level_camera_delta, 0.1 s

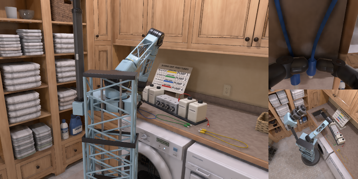R 15 705 1822, -21 96 16, -75 -6 -66, 10, tips 0 -20 156, 30 107 170, 0 14 159, -30 104 173. Base. Camera 1669, 1 27 96, 100 -2 0

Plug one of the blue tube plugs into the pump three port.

R500500500500500500490t500514493i500493504m500477486r500505497 B500500500
